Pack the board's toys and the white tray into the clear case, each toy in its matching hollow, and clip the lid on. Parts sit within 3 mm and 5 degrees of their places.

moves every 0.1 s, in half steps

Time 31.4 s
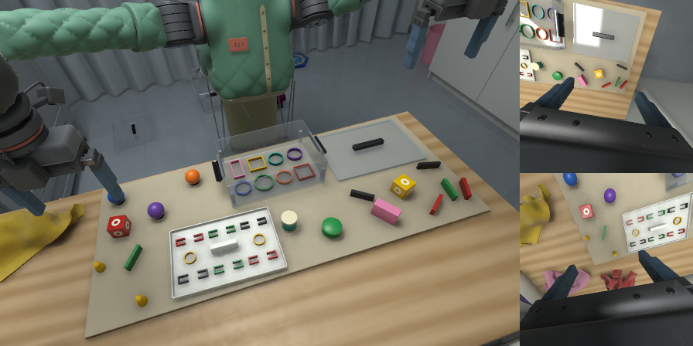C548 R422585316500600500598500519110e334549406 L578568376500600500598500519110e654533476

R501496503 L501498503500500500460
L499514496500496500460
L500540483500490500460
R499498502 L500568470500484500460
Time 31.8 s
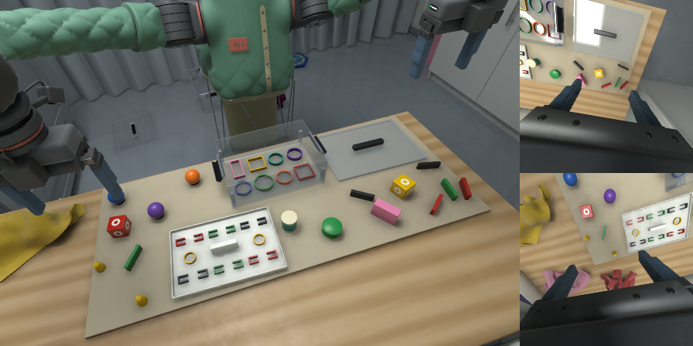C548 R422585316500600500598500519110e334549406 L578574373500600500597500524074e654534474

L500586464500478500467e492524461
L499596460498476499500e491526459
L499594460498476499500e490528456
L499598460499474502500e489530454
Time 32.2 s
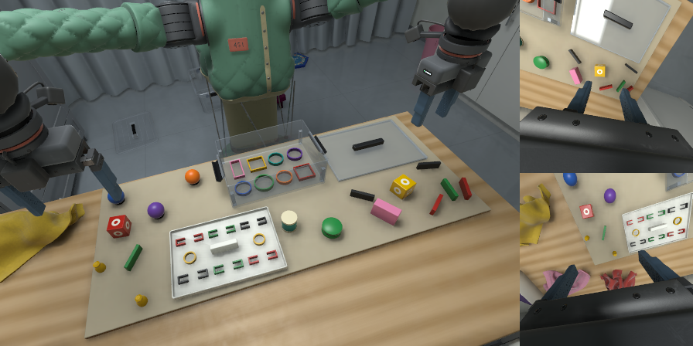C548 R422585316500600500598500519110e334549406 L578595364500600500591500542052e653539467

L499596461499474502500e487530453
L499600466498478499500e487534453
L502602471498482499500e488540456
L502590482500488500500e492538463
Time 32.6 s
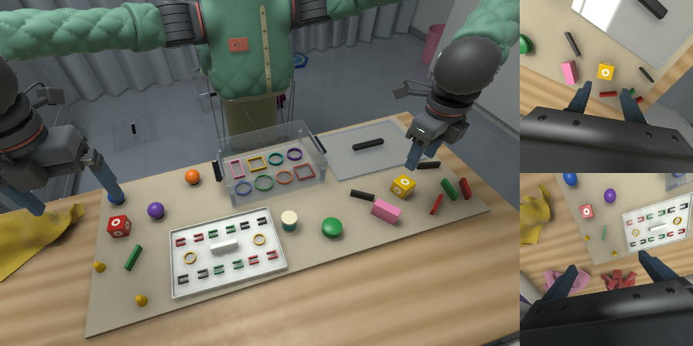C548 R422585316500600500598500519110e334549406 L578618357500600501583500555052e651546460

L500574494e494534470
L500552500e497526480
L499532502e495518483
L499516502
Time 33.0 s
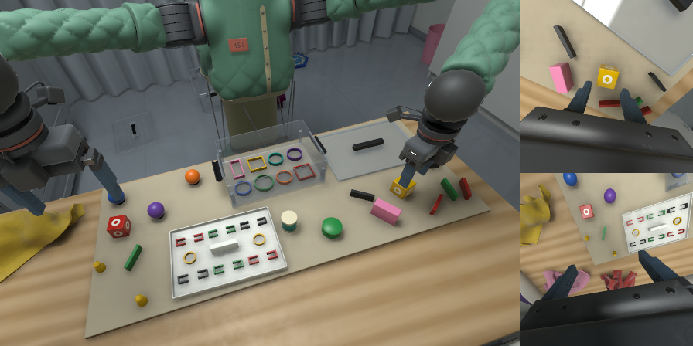C548 R422585316500600500598500519110e334549406 L578628356500600501583499556052e651550457

L499508502
L502504501
hold
hold
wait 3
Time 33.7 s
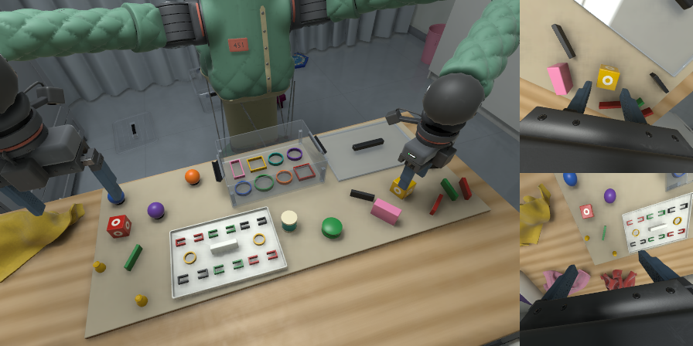C548 R422585316500600500598500519110e334550406 L578630356500600501583500556052e651551457

L501494504
hold
hold
hold
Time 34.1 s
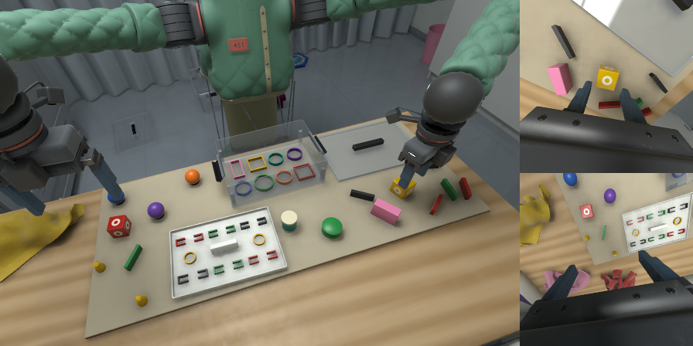C548 R422585316500600500598500519110e334550406 L578629356500600501583500556052e651551457

L501518503
L501538504
L501540504
L501528503
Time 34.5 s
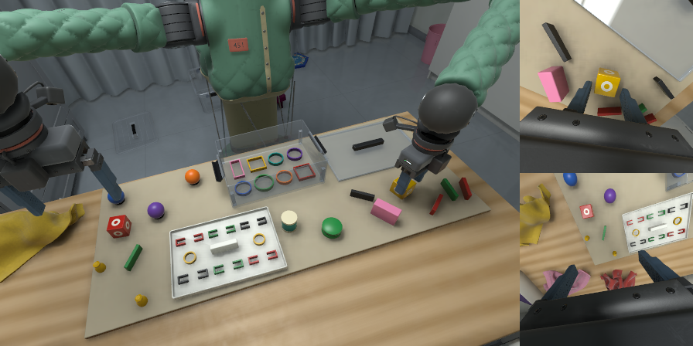C548 R422585316500600500598500519110e334550406 L578636356500600501583499556052e652554456

L502516501
L499510502
hold
hold
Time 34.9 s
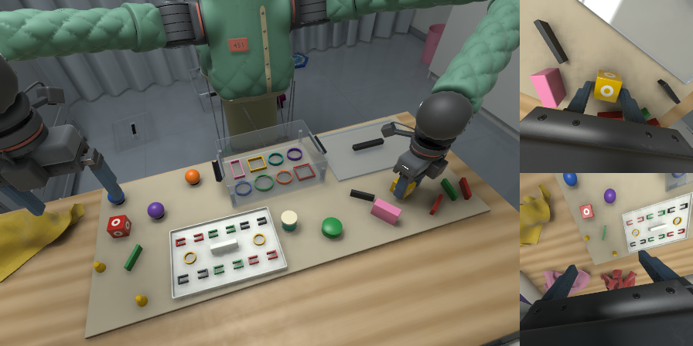C548 R422585316500600500598500519110e334550406 L578639356500600501583500556052e652555455

L501498503498500499479
Le494496492
hold
hold
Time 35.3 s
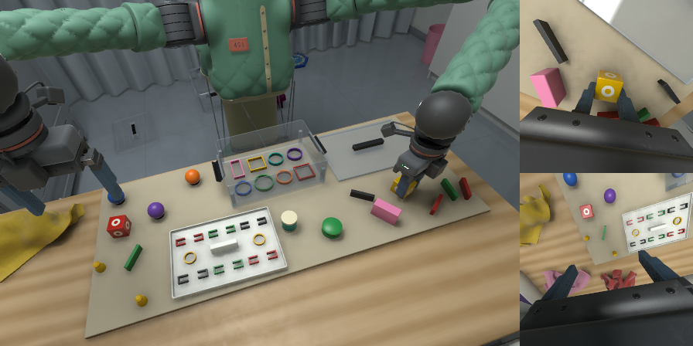C548 R422585316500600500598500519110e334549406 L578639356500600500583500556037e652554456

hold
hold
L499468502499500502493
L497436503499500502504
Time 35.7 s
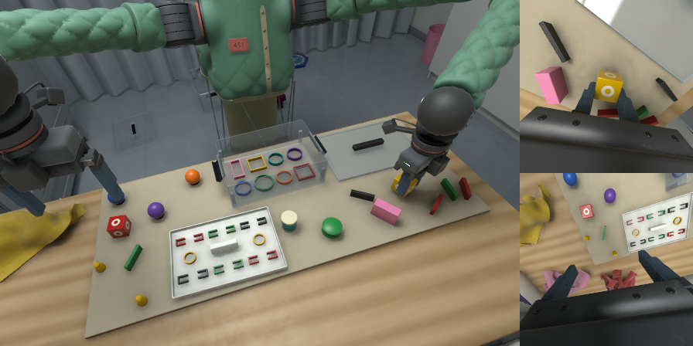C548 R422585316500600500598500519110e334549406 L578635356500600500583501556037e652554456

L485414507
L466406511e481462489
L440418519501504498500e473458480
L421438525501506498500e467470467
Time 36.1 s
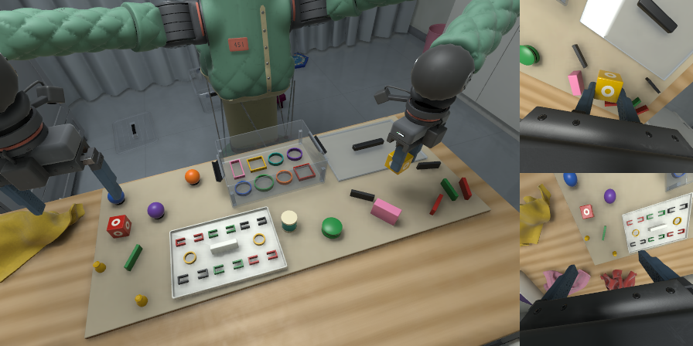C548 R422585317500600500598500519110e334549406 L568617359500600499584500554037e650546457

L409462529502508501500e465476462
L402482531501512503500e461482454
L397492534499512502500e458484451
L399496534500512500500e455488448
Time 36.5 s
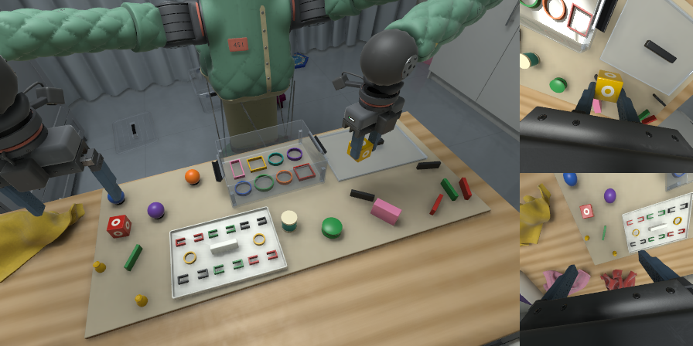C548 R422585316500600500598500519110e334549406 L547614366500600500588500548037e642540450

L397498534500512500500e452490445
L397498534500512500500e448490443
L399496534499514502500e443492444
L399498532501514503500e441490445
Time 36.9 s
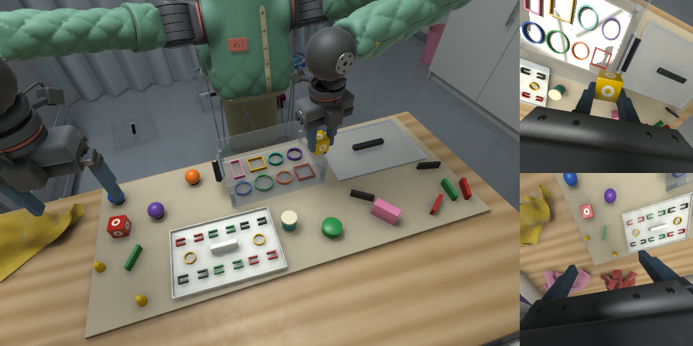C548 R421585316500600500598500519110e334549406 L524614373500600500592500539037e632536439

L399498532501512503500e435490443
L397498534500512500500e431492442
L401504533500512500500e429496443
L404516532499512502500e429504443
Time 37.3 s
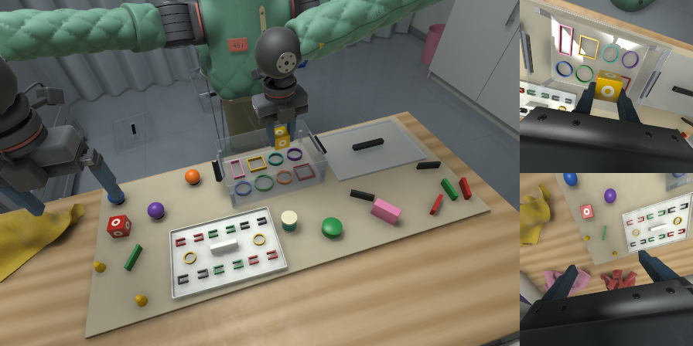C548 R421585316500600500598500519110e334549406 L504614378501600500595499531037e617532428

L413536529499508502500e433516443
L430556524e439528445
L456560516e456532457
L480550510e474528472
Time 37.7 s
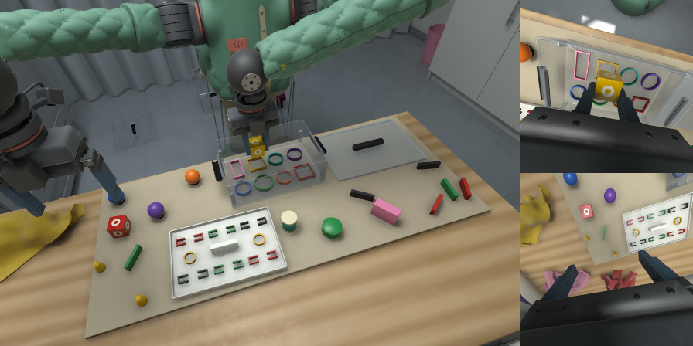C548 R421585316500600500598500519110e334549406 L488627383500600500596500528037e605535419

L494538506e488530479
L499526504e491524484
L500516500
L502510501
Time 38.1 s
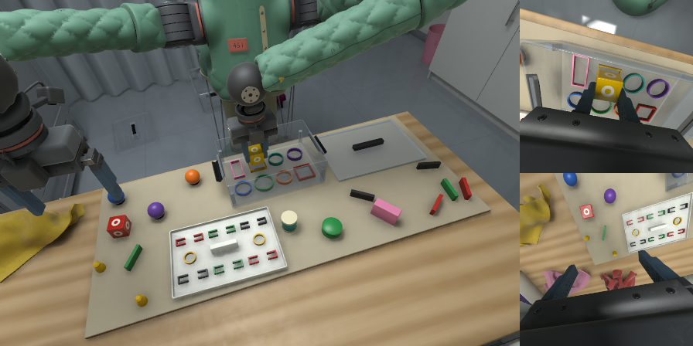C548 R422585316500600500598500519110e334549406 L488632384500600500596500528037e603538416

L501506503
L501504503
hold
hold
L501498503
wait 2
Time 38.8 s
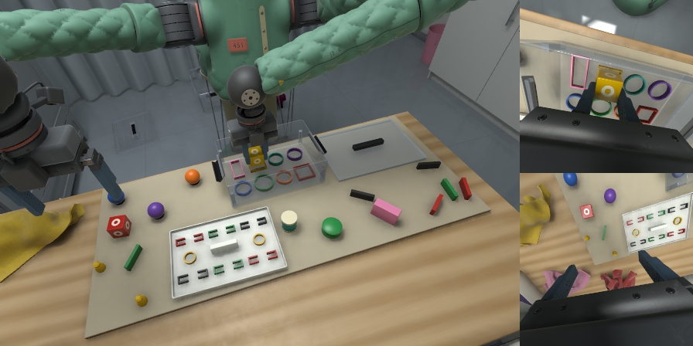C548 R422585316500600500598500519110e334549406 L488634384500600500596500528037e603539416

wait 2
L502498501500502500500
L501500503
L501504503
L501506503
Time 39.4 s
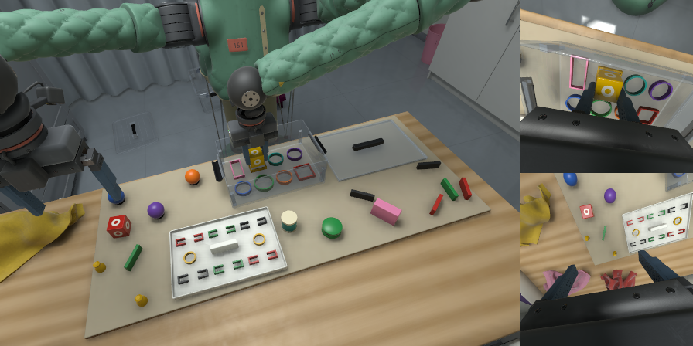C548 R422585316500600500598500519110e334549406 L488635384500600500596500527037e603539415

L501508503
L501508503
L501510503
L501508503
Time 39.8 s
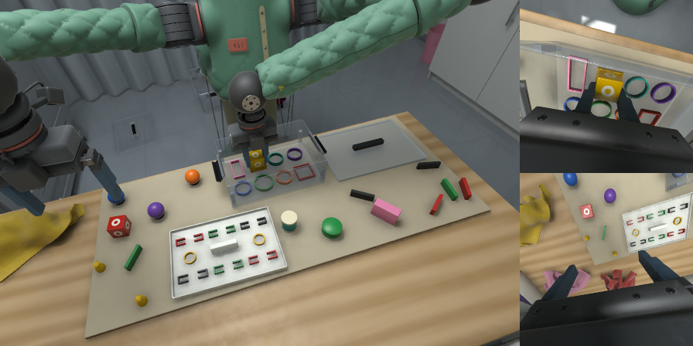C548 R422585316500600500598500519110e334549406 L488637384500600500596500527037e603541415

hold
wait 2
L502498501500500500510
L502498501500500500507
hold
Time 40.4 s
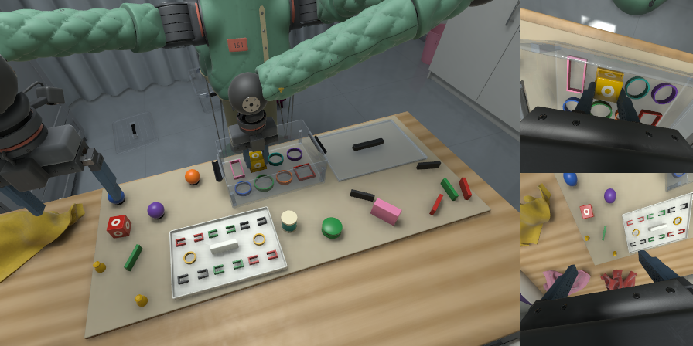C548 R422585316500600500598500519110e334549406 L488638384500600500596500527038e603541415

hold
L501486503
L501460503
L506432500e505474515
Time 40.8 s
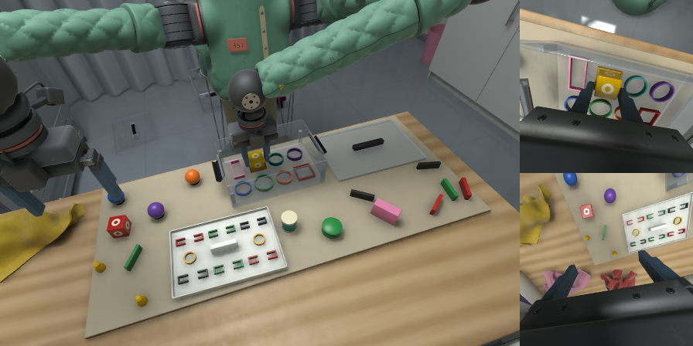C548 R422585316500600500598500519110e334549406 L488634384500600500596500527044e604540415

L517410493e515466524
L533406484500500500492e526472528
L557424469500496500500e540486531
L574452458500490500500e546502531
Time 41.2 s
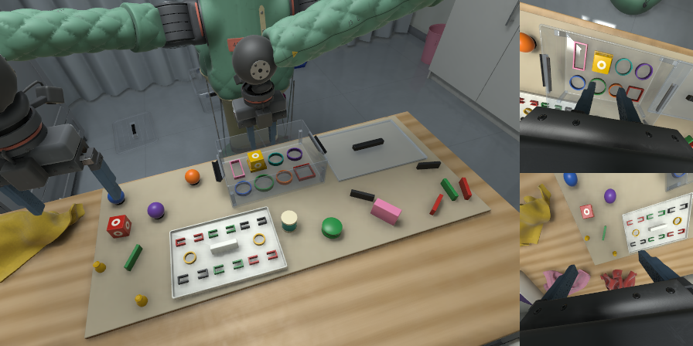C548 R421585317500600500598500519110e334549406 L495616379500600500596500528036e610532423

L585480452500484500500e548514527
L590498449500480500500e545522522
L593508446500476500500e543524522
L593512448500476500500
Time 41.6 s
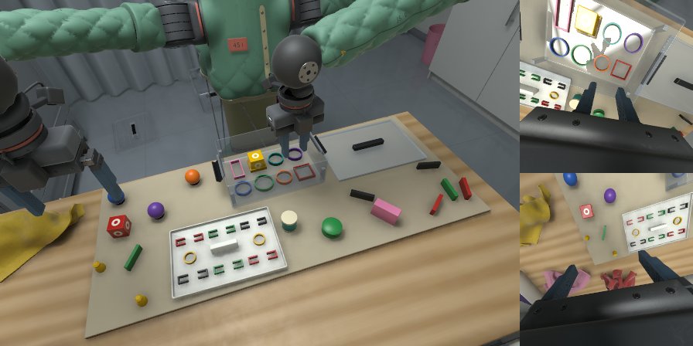C548 R422585316500600500598500519110e334549406 L512615369500600500592500539036e621534430

L591512447498476499500
L593512448498476499500
L593514448498476499500e526524511
L590512449500476500500e520520509
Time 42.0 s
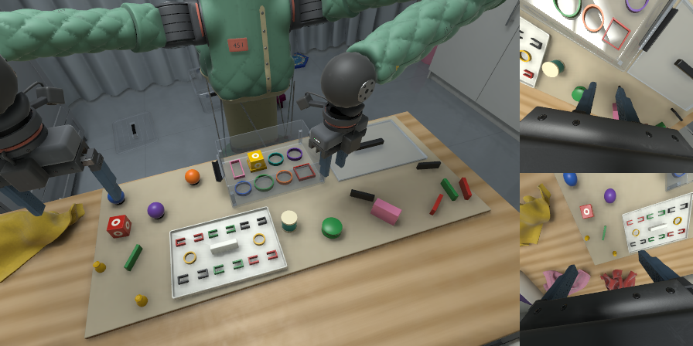C548 R422585316500600500598500519110e334549406 L534619356499600500582500557036e630539436

L590512449501476498500e517522506
L593514448499478497500e516526503
L591516447498478499500e515528501
L582518455500480500500e510528497
